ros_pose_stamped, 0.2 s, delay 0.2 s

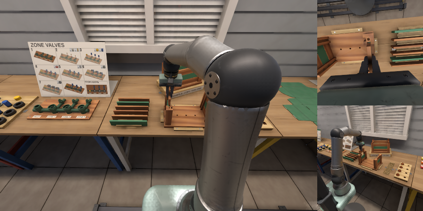R 520 96 1024, 0 0 -100, 0 100 0, 10. Base. Camera 14 151 1446, 71 1 -71, 1 -100 0
pose: {position: {x: 0.5204, y: 0.0962, z: 1.0241}, orientation: {x: -0.002, y: -1.000, z: 0.002, w: 0.000}}
gripper: {position: 0.0099}
base: {forward: 0.0000, left: 0.0000, turn_left: 0.000}

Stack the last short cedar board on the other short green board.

pose: {position: {x: 0.5203, y: 0.0952, z: 1.0097}, orientation: {x: -0.002, y: -1.000, z: 0.002, w: 0.000}}
gripper: {position: 0.0000}
